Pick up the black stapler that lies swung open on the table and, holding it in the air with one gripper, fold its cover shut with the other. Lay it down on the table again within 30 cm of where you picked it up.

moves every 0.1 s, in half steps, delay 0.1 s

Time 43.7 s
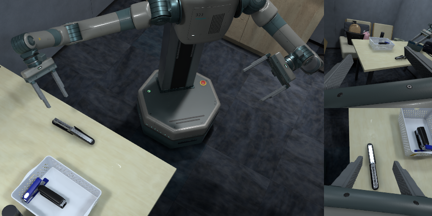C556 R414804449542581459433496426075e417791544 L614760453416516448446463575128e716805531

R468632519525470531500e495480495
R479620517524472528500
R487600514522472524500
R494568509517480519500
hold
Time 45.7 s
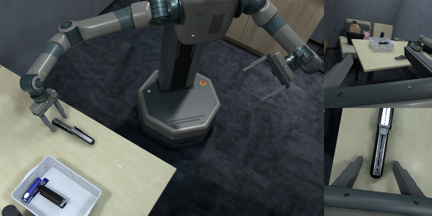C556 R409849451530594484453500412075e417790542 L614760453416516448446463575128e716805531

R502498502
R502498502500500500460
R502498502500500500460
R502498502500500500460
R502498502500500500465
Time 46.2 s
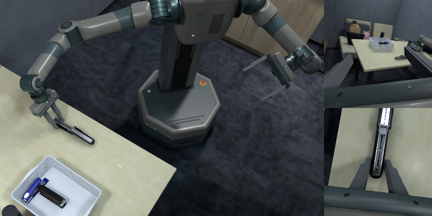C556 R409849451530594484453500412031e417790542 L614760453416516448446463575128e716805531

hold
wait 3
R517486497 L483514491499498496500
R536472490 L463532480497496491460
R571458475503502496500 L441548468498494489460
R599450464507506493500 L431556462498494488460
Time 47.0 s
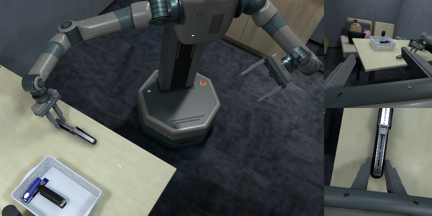C556 R414846449530594484453501412031e417789541 L608764450418519446443466575088e713806528

R621452457510508489500 L426560459496494487460
R629458455512508488500 L424562457496494487460
R632462453511508486500 L422562457496494487460
R632464453510506488500e499392431 L424562457498494488466
R625466458510506488500 L428558459498494488500
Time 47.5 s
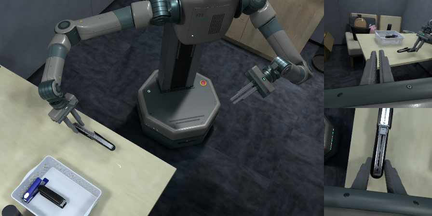C556 R440838439536593491448512415031e417777530 L592777440422525443437473573000e700812517

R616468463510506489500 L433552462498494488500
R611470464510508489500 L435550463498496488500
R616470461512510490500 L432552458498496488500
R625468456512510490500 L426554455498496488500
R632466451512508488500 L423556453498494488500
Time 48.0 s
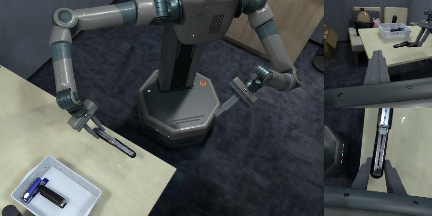C556 R465833430542591497445523420031e423744512 L577789431426532440433480571000e685816509

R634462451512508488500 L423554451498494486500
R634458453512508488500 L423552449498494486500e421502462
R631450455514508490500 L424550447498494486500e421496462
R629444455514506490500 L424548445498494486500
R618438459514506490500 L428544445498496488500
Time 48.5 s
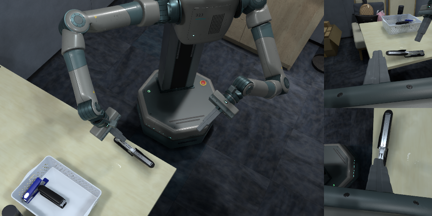C556 R492824420548588504443535426000e438731493 L560801419433538437429488569000e668817501

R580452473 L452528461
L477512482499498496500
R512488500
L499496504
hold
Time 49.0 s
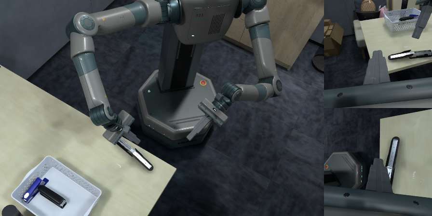C556 R502818416551586506443539428000e444728488 L554804414435540436427491568000e661816498

hold
R479500517491502507540
R454502535483502515540
R428508555476502520540
R416516565474502522540
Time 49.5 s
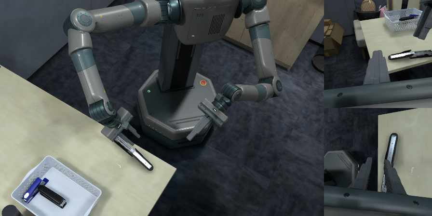C556 R496819420545589499440530426040e438726496 L554805414435540436427491568000e661816498

R416532567474504522535
R421548560476504524500
R442558545476502524500
R461558526478502525500
R482542513
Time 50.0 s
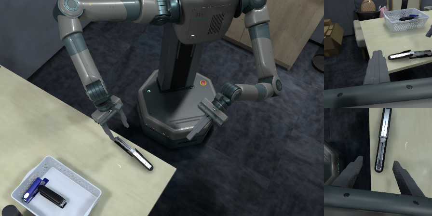C556 R481829431530593481435505424075e428727512 L554805414435540436427491568000e661816498

R493520507492500509500
hold
hold
R502496502
hold
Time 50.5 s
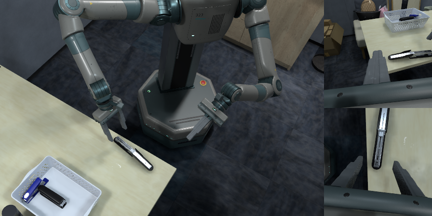C556 R480832432526594478435500424075e428726512 L554805414435540436427491568000e661816498

R504512499500500500481
R509536495
R512562492500498500500
R513576492
R511570494
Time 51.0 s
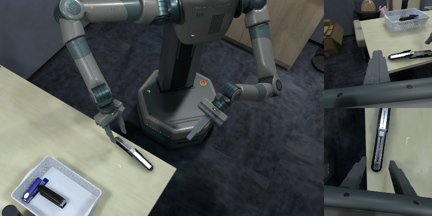C556 R481841430527594479436501423056e430729507 L554805414435540436427491568000e661816498

R509554495
R506534499
R504518499
R502508500
hold
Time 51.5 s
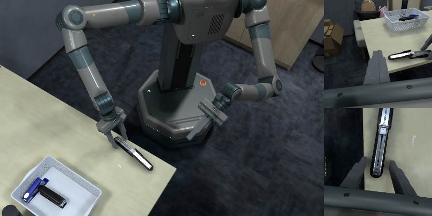C556 R482849429527594478436500423056e432732502 L554805414435540436427491568000e661816498

R502500502
R502498502500500500460
R502498502500500500460
R501498504500498500464
hold
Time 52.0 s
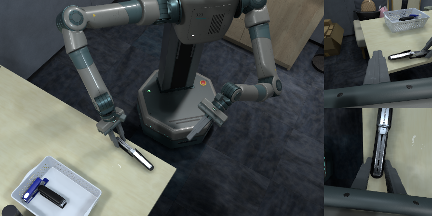C556 R482849429527594478436500423031e432732502 L554805414435540436427491568000e661816498

hold
hold
R509480497 L499506508500500498500
R520460491 L496514510499500496500
R543434473507502493500 L488518502499498496500
R565422462514502486500 L480516488499498496500
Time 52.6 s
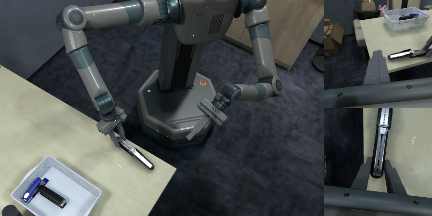C556 R484846428527594479436501423031e433730501 L553806414436541436427492568000e661817499

R581416453520502479500 L473512477499498494500
R588416450522502475500 L472510471499498494500
R587412452522502475500 L472506471499498494500
R582404457524500476500 L474504471
R568392467524500478500 L474502471499498496500
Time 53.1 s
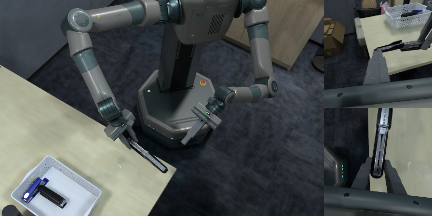C556 R500829418540592493437522426031e441728491 L548809409438544435426495567000e653815496

R553384476524500478500 L473504469499498494500
R535396488524502478500 L473504469499498494500
R521418497524502480500 L472504471499498494500
R510452504516502487500 L474504471499498494500
R505476505509500493500 L474502471
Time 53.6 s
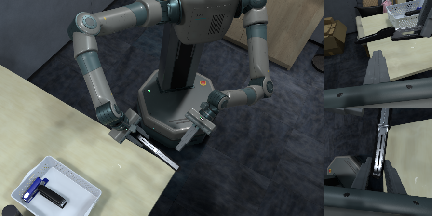C556 R509809414553584509441544432031e447726485 L542811402441546434425498566000e645811492

L483500479
L491498490500500498500
R502496502
hold
hold
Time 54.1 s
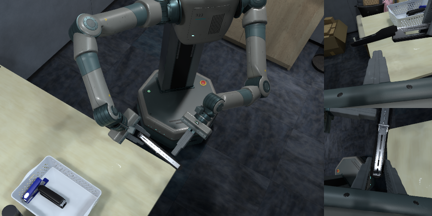C556 R509807414554583511442547433031e448726485 L539811399442547434425500566000e642809491

hold
hold
R501496504 L501496504
R501494506 L503494507
hold
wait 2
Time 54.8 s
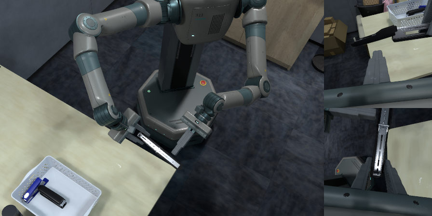C556 R509807414554583511442547433031e447726485 L539811399442547434425500566000e643809491

hold
L487506482
L474514459
L468508436
L474492427
R502496502500500498500 L483462430
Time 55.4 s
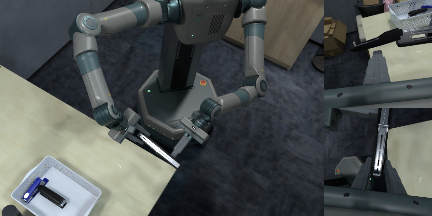C556 R509807414554583511442547433031e447726485 L534812390442547434425500566000e635804488

L487436443
L481418458
L468412472
L453416488e450424484
L442422505e454422484
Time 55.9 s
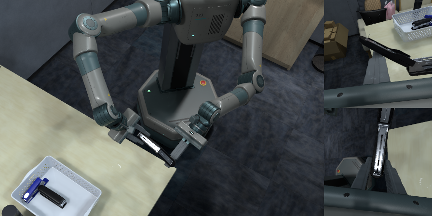C556 R509807414555583511442547433031e447727485 L529798380442547434425500566000e626789483

L432436521e457428489
L427448536e461434491
L425468550e464452496
L427484561e472466499
L434506568e477490502
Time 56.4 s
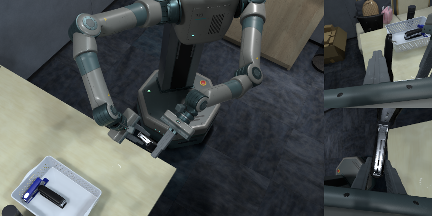C556 R509807414555583511442547433031e447727485 L513788387442547433425500566000e619777481

L443522572e485510506
L460534566
L474538558e495524503
L486534544e504512501
L493528531e508506501
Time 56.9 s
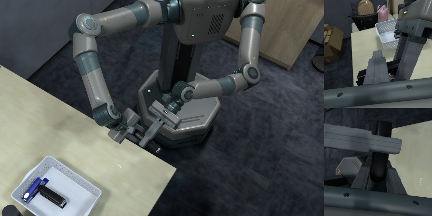C556 R509807414555583511442547433031e447727485 L504795400442547433424500566000e618780482

L499518518e504504501
hold
hold
L501498504500500500500
hold
hold
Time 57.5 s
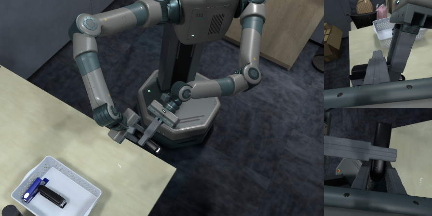C556 R509807414555583511442547433031e448726485 L504797402442547433425500566000e619780482

R491498507 L518480525
R476502512498500500500 L539462547
R439510526493500505500 L563450573
R406518541486500510500 L578448590e590494493
R382526551482500513500 L584454601e596494496
R373530554482500513500 L588464606500500500540
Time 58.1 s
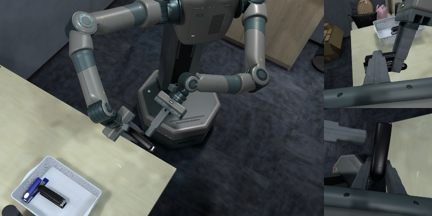C556 R498810418552585507441542431031e438729495 L514790413442547433424500566000e634780481

R372534551482498513500 L589476608500500500540
R372540551483498515500e428568589 L591484609502500500540
R376548550483498517500e430592594 L593490611502500500540
R380558549483498517500e435618595 L589494608502500500540
R389572546483498517500 L578496594500500498531
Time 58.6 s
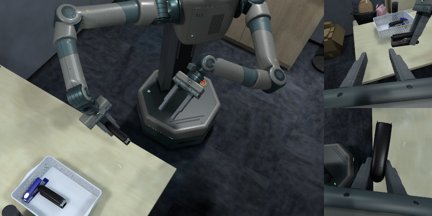C556 R471818429543590496438526426031e421745516 L533786436442546433424500565080e654782483

R396586541483498515500 L561498573
R413602534483498515500e482676572 L537498545
R429612527483498517500e496648562
R452598518483498519500e500594549
R472574511483498517500e502564539 L503498505
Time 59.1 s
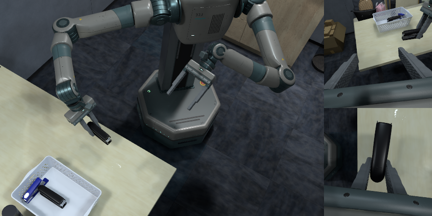C556 R452839435533593484437509423031e417779531 L542786447442547433424500565100e660783484

R485548506488500512500e500532522
R493532505e502520511
R497518504
R501510504
R502504502
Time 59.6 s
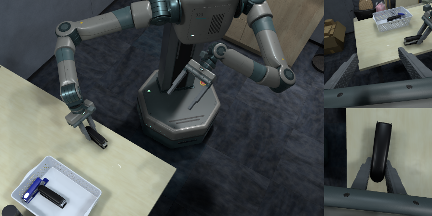C556 R449848436527594478437500422031e417784535 L542785448442547433424500565100e660783484

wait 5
R502494502
hold
hold
R502498502500500500540
R502494502500500500540
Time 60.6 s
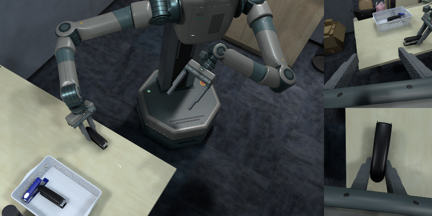C556 R449849436527594478437500422036e417784535 L542786448442547433424500565100e660783484

R501472504500500500523
R499442504
R497412508
R494394509
R490384512
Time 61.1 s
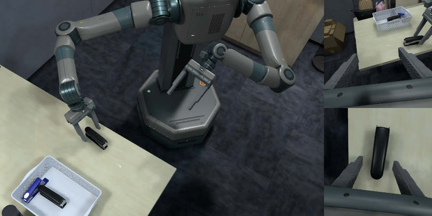C556 R449839436527594478437500422075e417783535 L542786448442547433424500565100e660783484

R487384514
R485392516
R485406516
R490436512
hold
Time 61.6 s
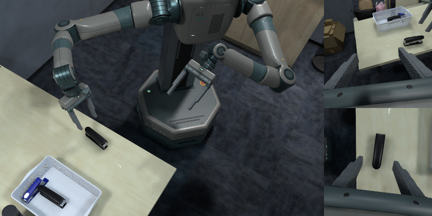C556 R446817439527594478437500422075e416780534 L542786448442547433424500565100e660783484

R499488504
hold
hold
hold
hold
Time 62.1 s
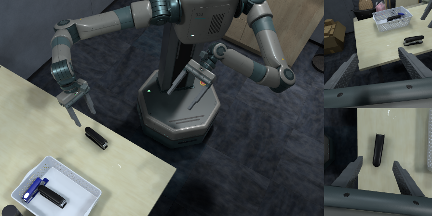C556 R445815439527594479437500422075e416779533 L542786448442547433424500565100e660783484

hold
hold
hold
hold
hold
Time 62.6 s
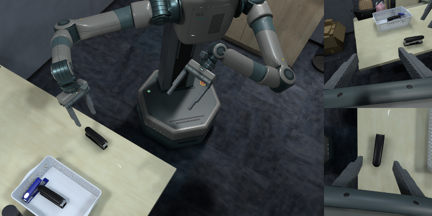C556 R445815439527594479437500422075e416779533 L542786448442547433424500565100e660783484

done
